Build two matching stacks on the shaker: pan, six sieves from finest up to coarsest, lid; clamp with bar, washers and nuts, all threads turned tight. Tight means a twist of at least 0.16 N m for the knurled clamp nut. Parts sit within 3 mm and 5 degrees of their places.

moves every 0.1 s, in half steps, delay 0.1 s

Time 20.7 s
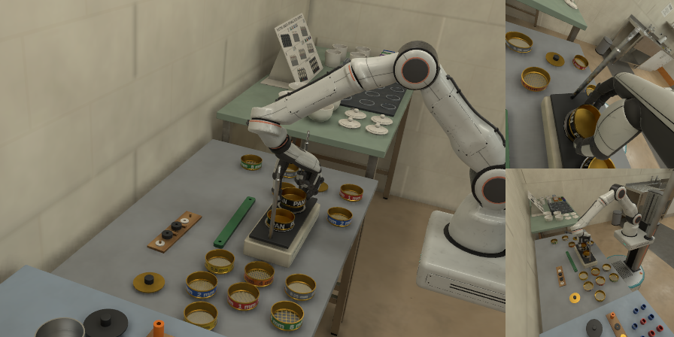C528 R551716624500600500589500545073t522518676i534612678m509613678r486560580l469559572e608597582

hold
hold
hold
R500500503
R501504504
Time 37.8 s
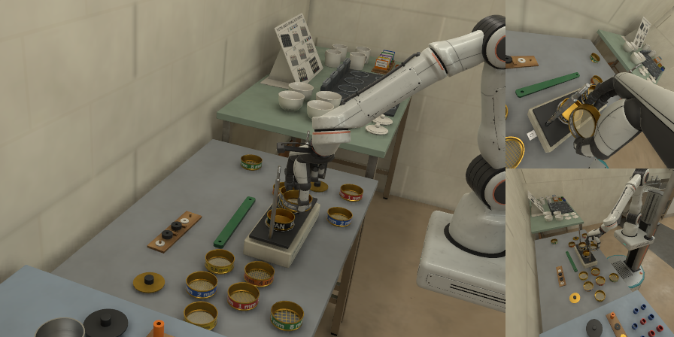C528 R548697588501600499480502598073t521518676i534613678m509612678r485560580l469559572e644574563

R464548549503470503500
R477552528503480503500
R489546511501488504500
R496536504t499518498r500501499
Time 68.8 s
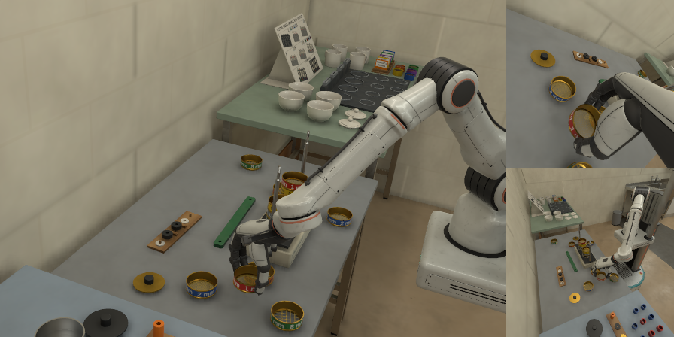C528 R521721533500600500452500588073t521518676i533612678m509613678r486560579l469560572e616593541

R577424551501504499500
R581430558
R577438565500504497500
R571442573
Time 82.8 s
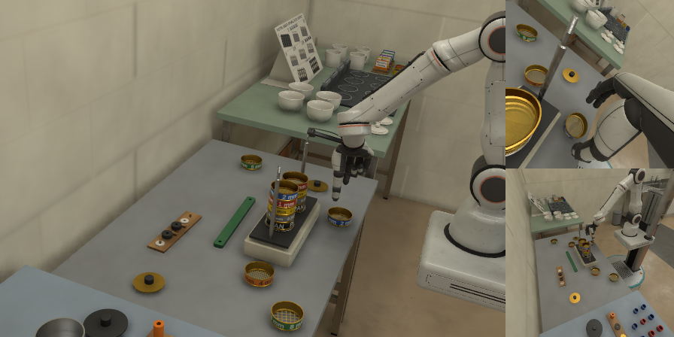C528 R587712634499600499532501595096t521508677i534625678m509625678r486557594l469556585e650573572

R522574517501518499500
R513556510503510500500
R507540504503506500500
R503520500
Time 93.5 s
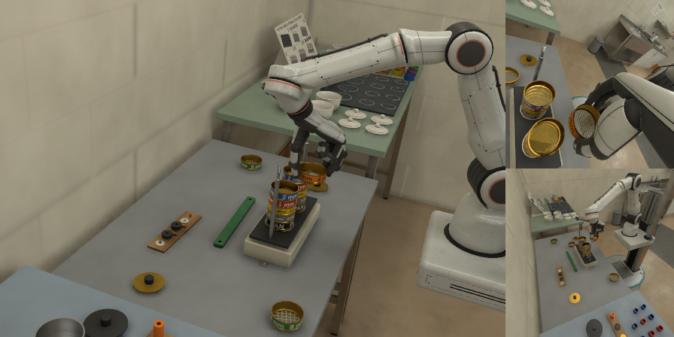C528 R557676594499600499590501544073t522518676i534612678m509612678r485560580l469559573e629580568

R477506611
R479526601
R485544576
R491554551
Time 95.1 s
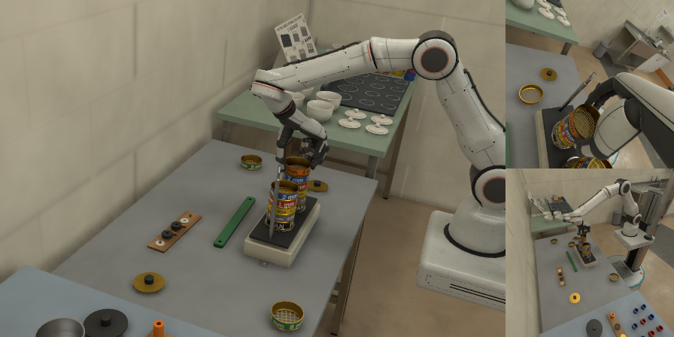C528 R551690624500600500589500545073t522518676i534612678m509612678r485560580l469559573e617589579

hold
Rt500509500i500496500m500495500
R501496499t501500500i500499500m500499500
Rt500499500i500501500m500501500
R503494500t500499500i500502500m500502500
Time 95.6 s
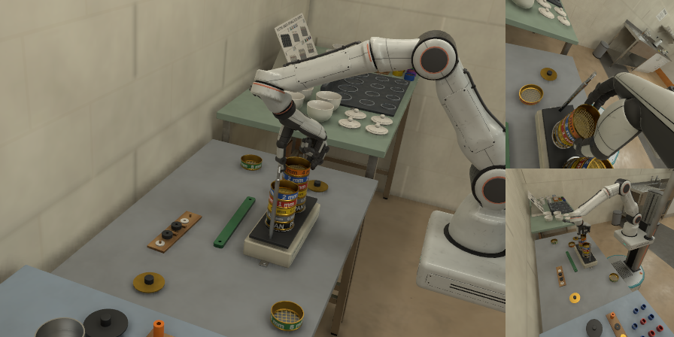C528 R551690624500600500589500545075t522516677i534612678m509613678r485560580l469559573e617589579

R503490500t500499500i500503500m500503500
R503484500t500498500i500503500m500503500
R506462503t500493500i500509500m500508500r500500504l501498503
R511438511t500493500i500510500m500509500r500498505l501497505
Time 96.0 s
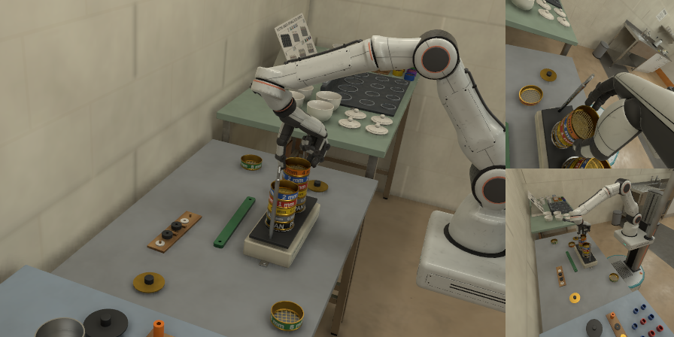C528 R551687624500600500589500545080t522514677i534616678m509616678r485560580l469559573e617589579

R526426539499498501500r501496506l501497508
R539432569500496500500r500498508l501499506
R535462597499492499500t500499500l501500505
R522496615499488499500r500501505
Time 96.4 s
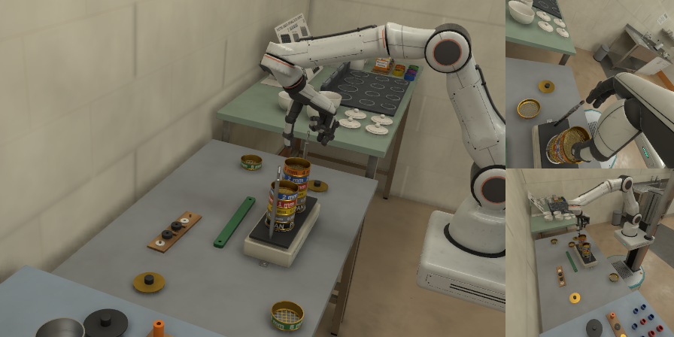C528 R557672638499600500588501548096t522508677i534625678m509625678r486557590l470556581e625584582

R509532619501486499500r500500503l500500503
R495556610503486500500r500500503
R484580596503484500500
R479594582503482500500
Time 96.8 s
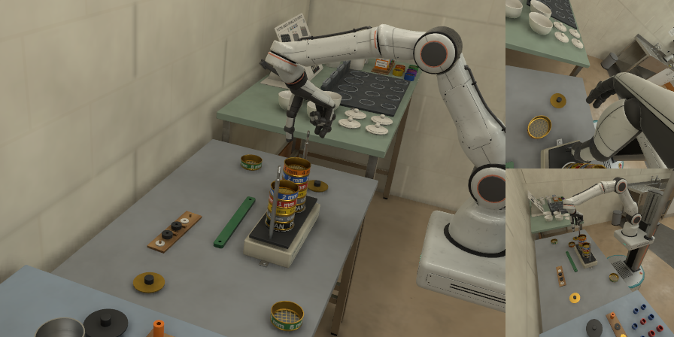C528 R557681659501600499583500556096t522507677i534625678m509625678r486557593l469556584e622589589

R475606563503482503500
R474612545503484503500
R477614525503486503500
R480614511503488503500
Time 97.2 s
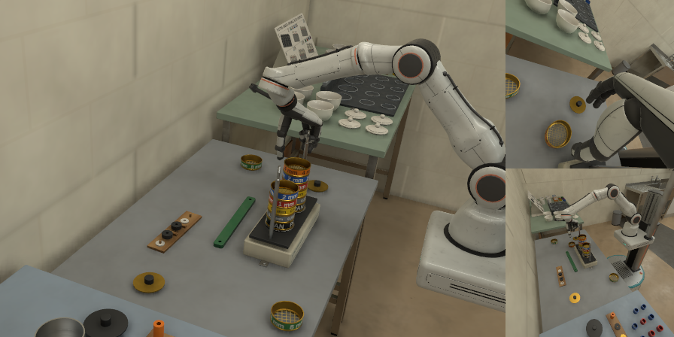C528 R551707673501600499575500566096t522507677i534625678m509625678r486557594l469556584e611602599

R486598500503492503500
R492582494
R496562493
R499544496
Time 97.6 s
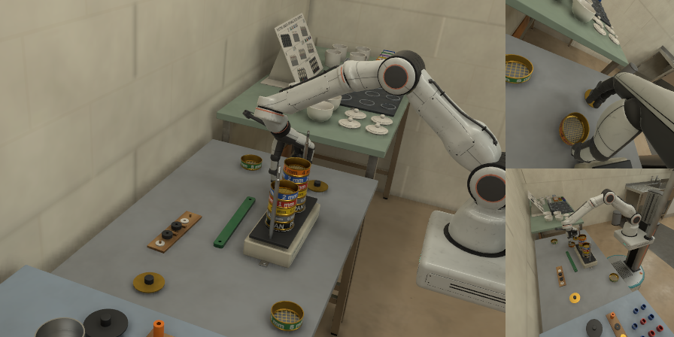C528 R549724673501600499572500569096t522507677i534625678m509625678r486557594l469556584e607608601

R500522497
hold
hold
hold
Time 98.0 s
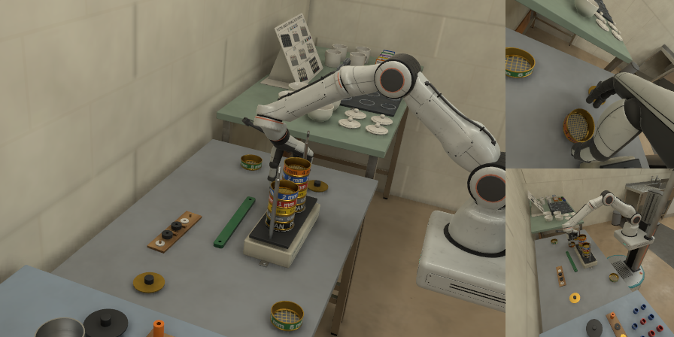C528 R548729672500600500572500569096t522507677i534625678m509625678r486557594l469556584e605610602

R503514500t500503500i500496500m500497500
R504530501t500509500i500491500m500492500
R504538501t500512500i500487500m500488500
R501534499t500512500i500489500m500489500
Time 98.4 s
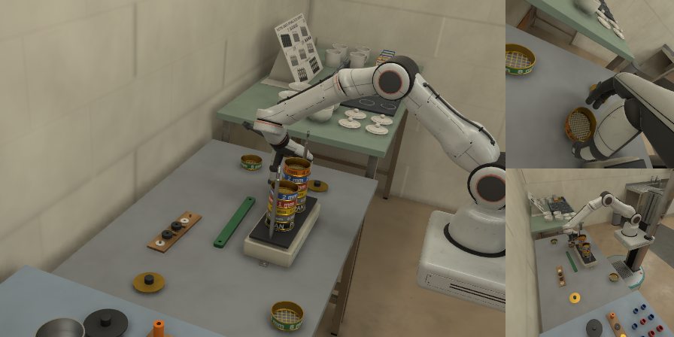C528 R549734673500600500572500569081t522515677i534616678m509617678r486557594l469556584e604613603

R501522499t500504500i500495500m500495500
R501510499t500501500i500499500m500499500
R501504499t500508500i499496500m500496499r500500497l501500498
Rt501515499i499493500m500493499r500500496l501501496
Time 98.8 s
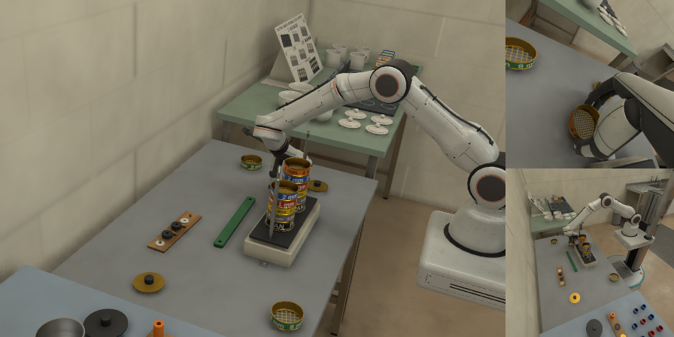C528 R549737673500600500572500569076t522517677i534613678m509614678r486557594l469556584e603615604

Rt501517498i499492499m500492498r500500496
Rt501518498i499490499m500490498r500500496l501501496
Rt501518498i499489499r500500496l501501497
Rr500501496l501501497
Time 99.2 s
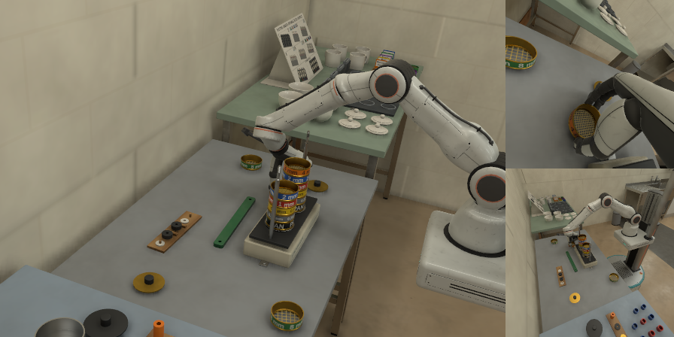C528 R549737673500600500572500569073t522518677i534612678m509613678r486557588l470557579e603615604

R501496499500498500500i499490499r500501496l500501497
R499472499500496500500
R494440500500492500500r500501496l500501497
R480408494500484500500
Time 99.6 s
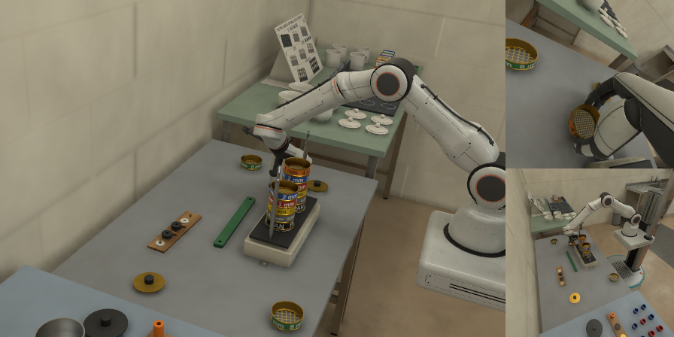C528 R548734672500600500571500571073t522518677i534612678m509613678r486558584l470558576e603613603

R469392485500476500500r499501497l500501497
R461386474500470500500r499501498
R464390463500466500500
R465396450500464500500r500502498l500500499
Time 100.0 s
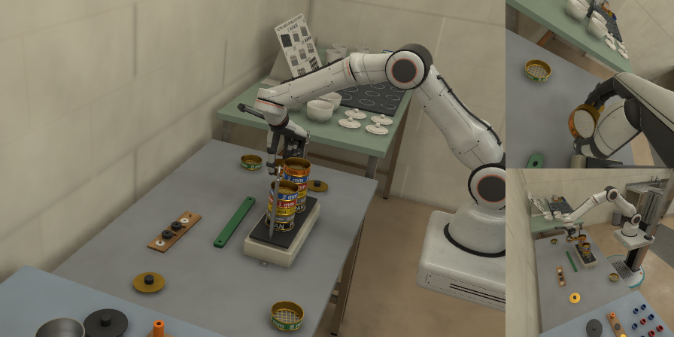C528 R541711668500600500556500583073t522518677i534612678m509613678r486559581l469560573e609602597

R468398439500462500500
R476404426500460500500
R483410416499458501500
R490420406499458501500
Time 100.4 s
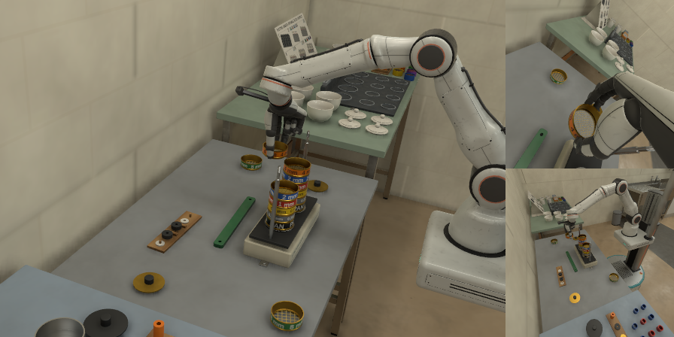C528 R535689654500600501528499596073t522518677i534612678m509613678r486561579l469560572e618590586

R496430401499458499500
R502440393499458499500
R507450387497458500500
R516468381497460500500
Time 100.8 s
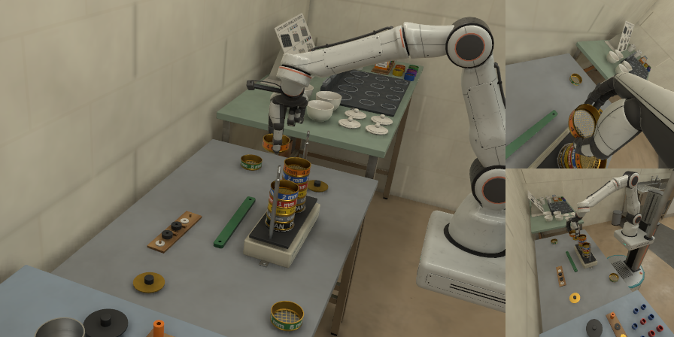C528 R534675632500600501497499600073t522518677i534612678m509613678r486561579l469560572e633579575

R522486382497464500500
R526510389497468500500
R524530401497472500500
R520548428497478500500
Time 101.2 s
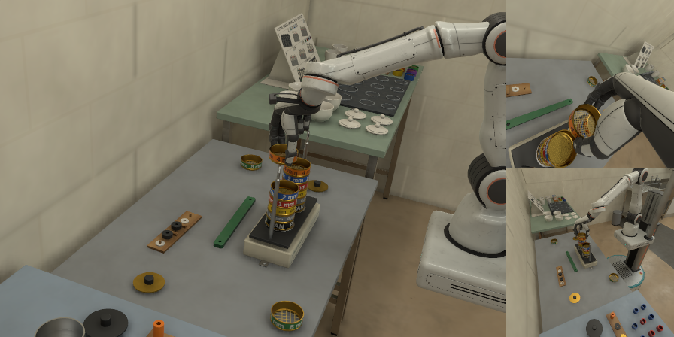C528 R539675604500600502468499595073t522518677i534612678m509613678r486561579l469560572e650573566

R513556456497484500500
R509550480496490501500
R504540496
R501522501497500500500
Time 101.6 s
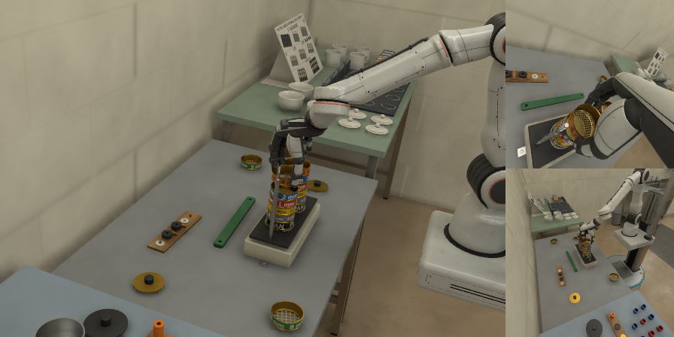C528 R541685598500600501459499591073t522518677i534612678m509613678r486561579l469560572e651573566

hold
hold
hold
R504504501
R504510501
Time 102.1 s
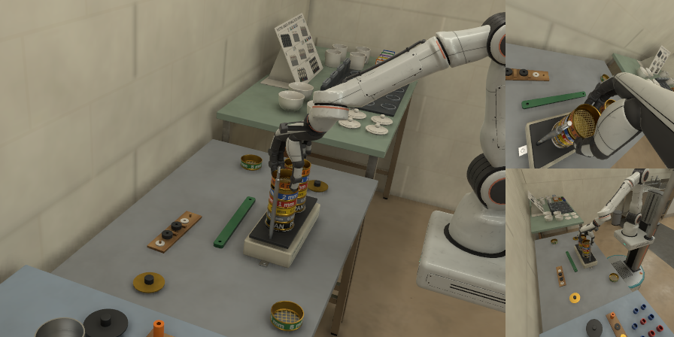C528 R540687598500600500460500592073t522518677i534612678m509613678r486561579l469560572e649573566

R503512503
R501510501
hold
hold
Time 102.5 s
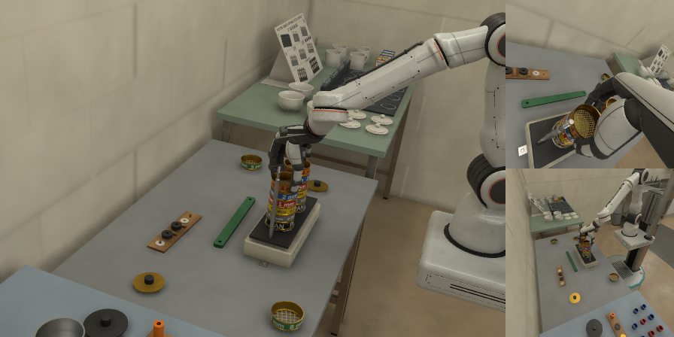C528 R541690598500600500460500592073t522518677i534612678m509613678r486561579l469560572e648573566

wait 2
Rt501509499i499495499m500495499
R501496501t500501500i500499500m500499500
Rt500499500i500501500m500501500
R501494501t500499500i500502500m500502500
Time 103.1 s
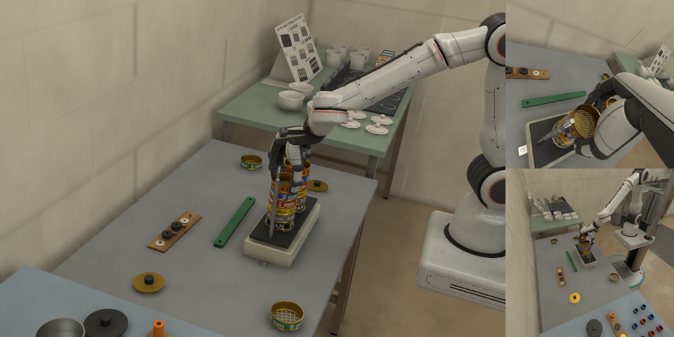C528 R541690598500600500460500592074t522517677i534612678m509613678r486561579l469560572e648573566

R503490500t500499500i500503500m500503500
R503482500t500498500i500503500m500503500
R504464499t500492500i500509500m500508500r500500504l501497503
R507446493t500492500i500510500m500509500r500498505l500498504
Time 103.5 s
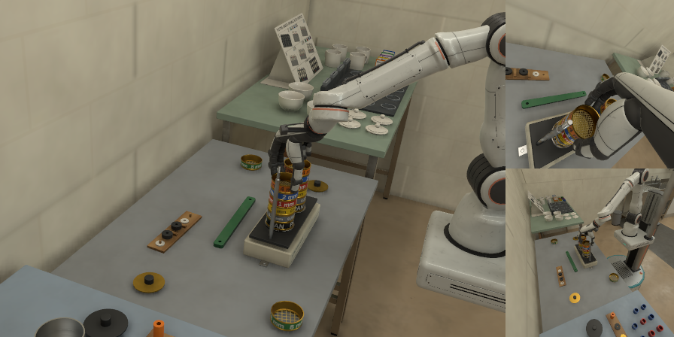C528 R541687598500600500460500592080t522515677i534616678m509617678r486561579l469560572e651573566

R522436465r500497510l501497508
R536440434i499503500r500499506l501500505
R545462409r500500505l501500503
R543490397r500500503l501500502
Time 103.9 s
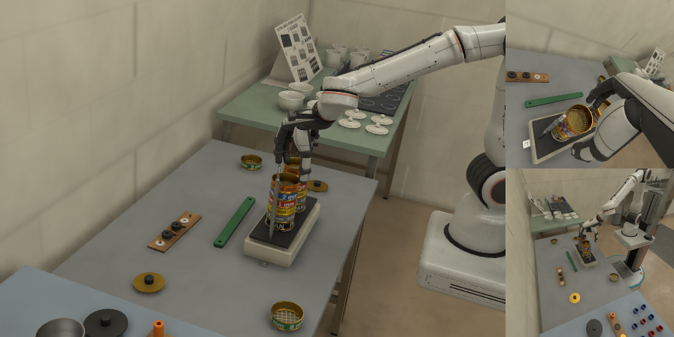C528 R545675590499600500460500592096t522508677i534625678m509625678r486558588l469556579e659571565

R536516393l500500502
R526532392r500500503l500500502
R516548393r500500503l500500502
R503558397r500499502
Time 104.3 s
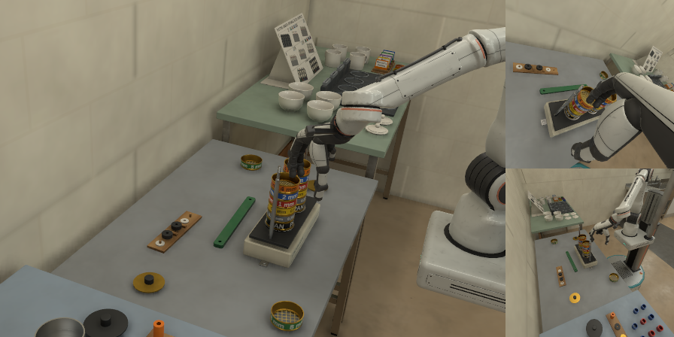C528 R553677568499600501460499592096t522507677i533625678m509625678r486558591l469557582e663571563

R494564402l501499502
R487570406r500499501
R483576411
R479578415497498500500
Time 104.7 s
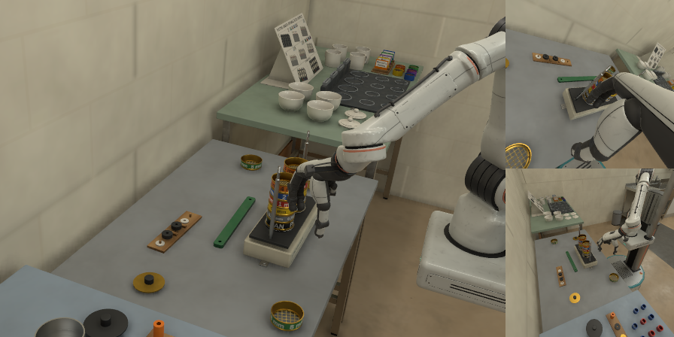C528 R552690546500600501460499592096t522507677i533625678m509625678r486557594l470556584e650573556

R476580418
R477580422
R480580428
R484580438
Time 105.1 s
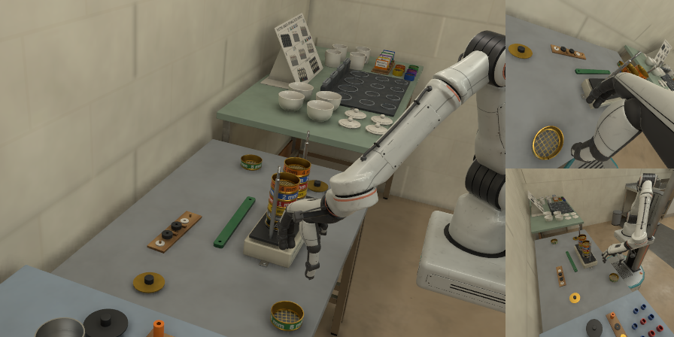C528 R546709525500600501460499591096t522507677i533625678m509625678r486557594l470556584e631583540

R491574456
R496566470
R499550487
R501538496
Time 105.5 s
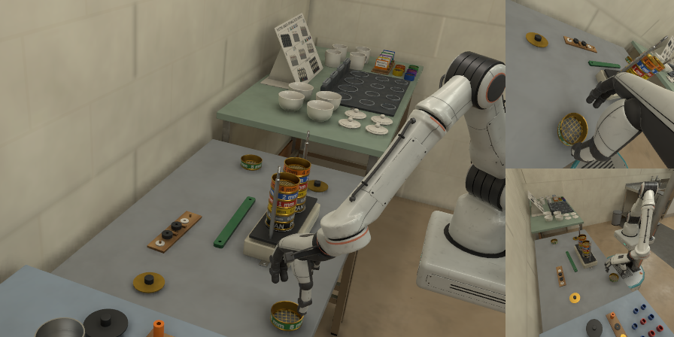C528 R544725516500600501459499591096t522507677i533625678m509625678r486557594l470556584e623591532

R503518500
hold
R501498501
hold
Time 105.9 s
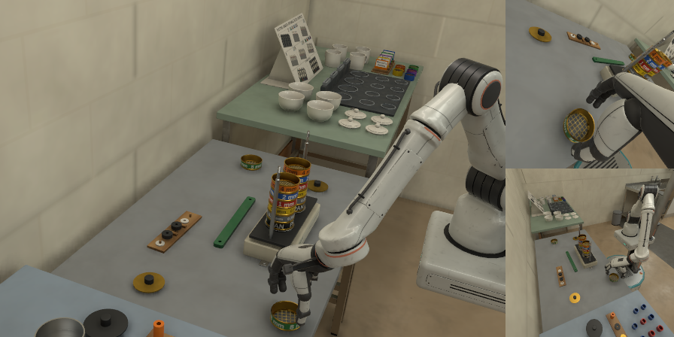C528 R544728516500600500459500591096t522507677i533625678m509625678r486557594l470556584e622592532

hold
hold
R501514504t500506500i500494500m500494500
R500530506t500511500i500488500m500489500
R501538504t500512500i500488500m500488500
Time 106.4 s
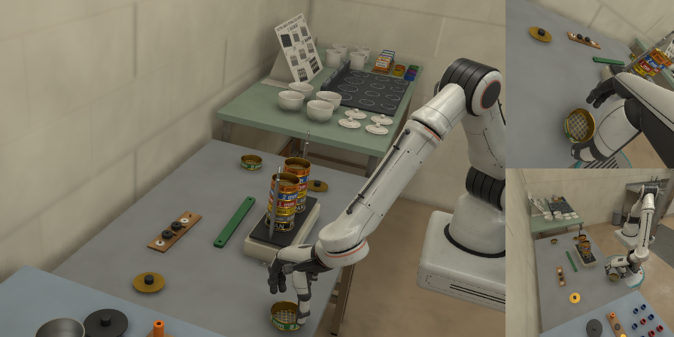C528 R544730516500600500459500591095t522508677i533624678m509624678r486557594l470556584e622592531

R501536501t500510500i500495500m500495500
R501522501t500498500i500495500m500495500
R501512501t500504500i500497500m500498500r500500499
Rt501511499i500494500m500494499r500500496l500500497
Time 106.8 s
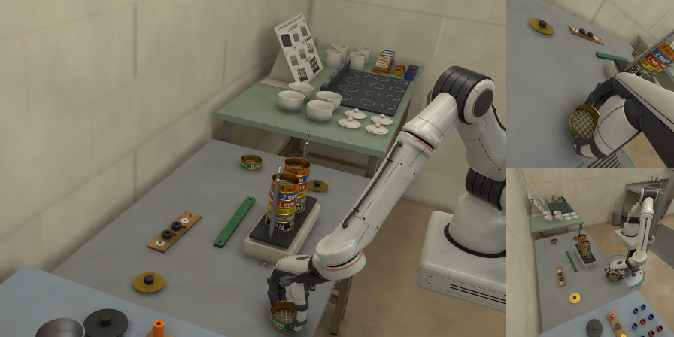C528 R544737516500600500459500591076t521516677i533613678m509613678r486557594l470556584e618596529

Rt501519498i499493499m500494498l501501496
Rr500500496
Rt501519498i499490499m500491498r500500496l501501496
Rr500500496
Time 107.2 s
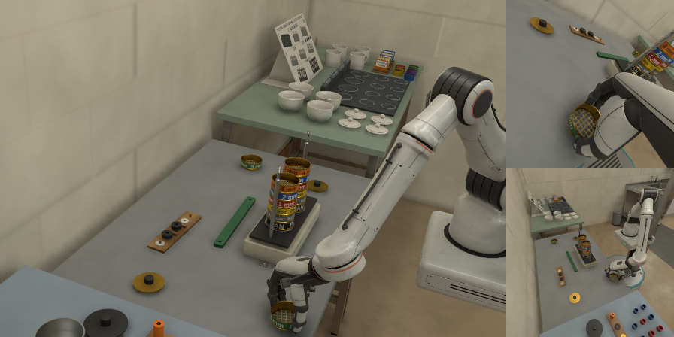C528 R544738516500600500459500591073t521518676i533613678m509613677r486557590l470556580e618596529

Rr500500496l500501497
R501494501r500501496l500501497
R501468504
R501440510r499501496l500501497
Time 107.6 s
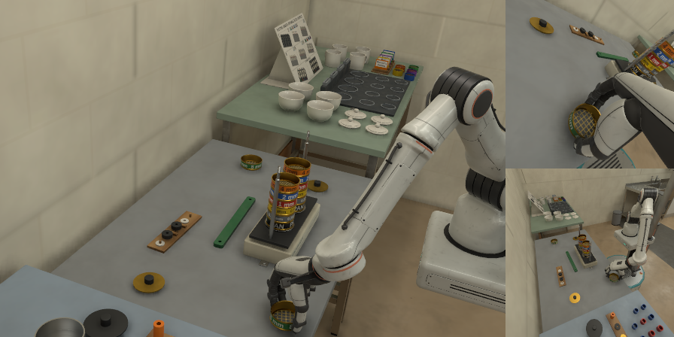C528 R544737516500600500459500591073t522518676i534613678m509612677r486557585l470558577e618596529

R504412527
R509400547r499501497l500501497
R513396562
R519402574r500502498
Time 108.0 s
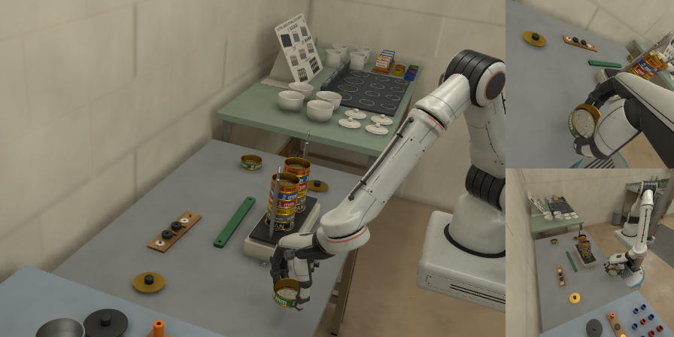C528 R545720522500600500459500591073t522518676i534613678m509612677r486558581l469559573e627586537

R521406580
R524410582
R524414585r499502499
R524416588
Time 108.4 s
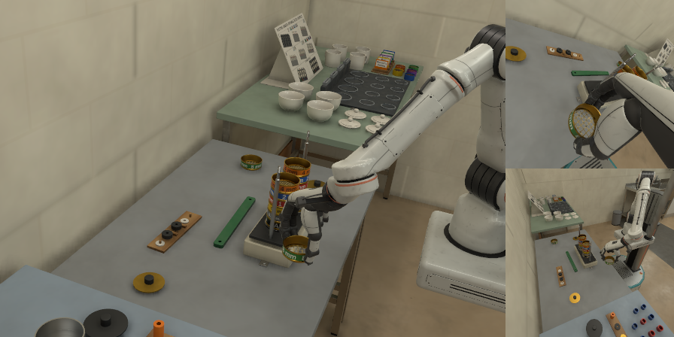C528 R549700539499600499459501591073t522518676i534613678m509612677r486559580l469559572e643576551

R521418591
R518420594
R511426598
R503432603
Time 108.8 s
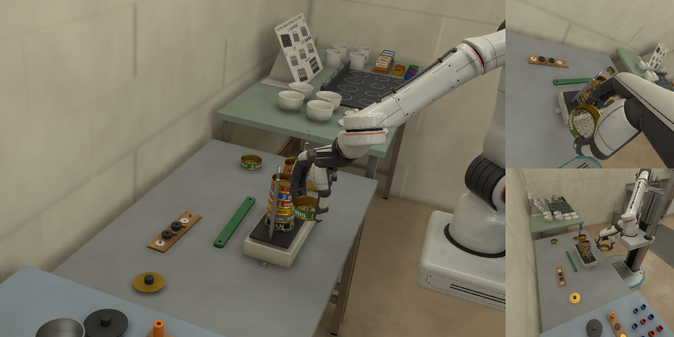C528 R554680561500600499459501591073t522518676i534613678m509612677r485561579l469559572e663571563

R490444610
R477458614
R463486605
R452510594
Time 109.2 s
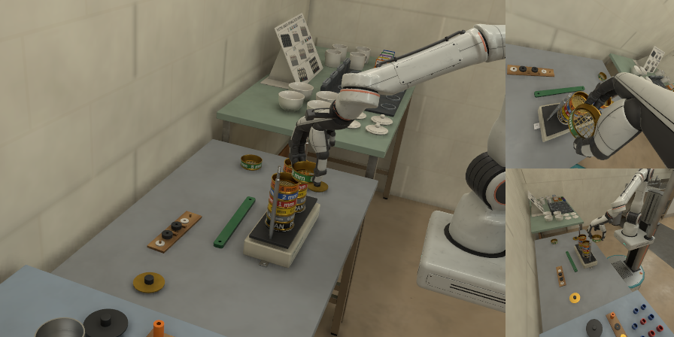C528 R551670582500600498459501591073t522518676i534613678m509612677r485561579l469559572e667571565

R455534569
R464548543
R478548521
R493540507
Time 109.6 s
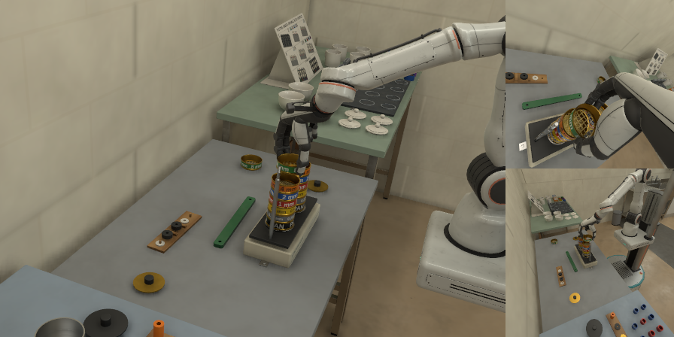C528 R542676597501600499459501591073t522518676i534613678m509612677r485561579l469559572e656572566

R500522500
hold
hold
hold
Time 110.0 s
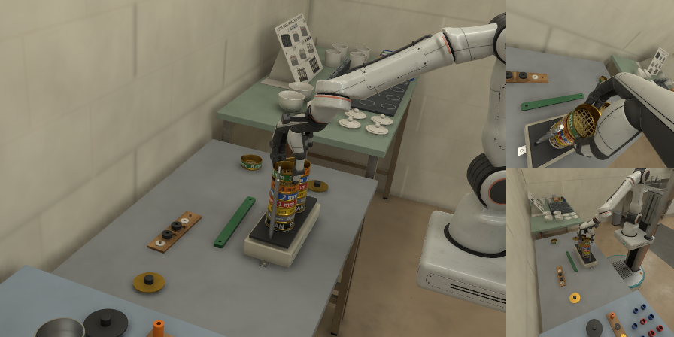C528 R541681598500600500459500591073t522518676i534613678m509612677r485561579l469559572e653572566

R501506501
R501512501
R501512501
R501508501
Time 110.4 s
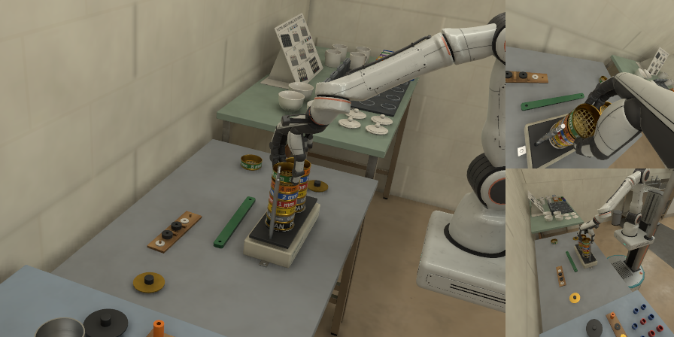C528 R541683598500600500459500591073t522518676i534613678m509612677r485561579l469559572e652572566

R503504500
Rt502519498m499491499
hold
R501498501
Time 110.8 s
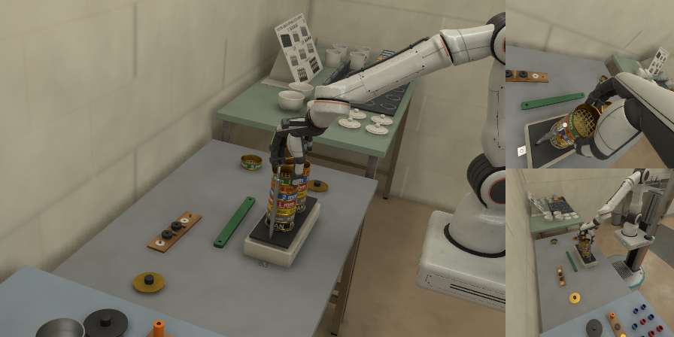C528 R541684598500600500459500591073t522518676i534613678m509612678r485561579l469559572e651573566

Rt501514499i499492499m500494499
Rt500505500i500497500m500498500l500501500
Rt500499500i500501500m500501500l500500501
R503496500t500499500i500502500m500502500l500499500
R503494500t500499500i500502500m500502500l501499500
R501490501t500498500i500502500m500502500l501500500
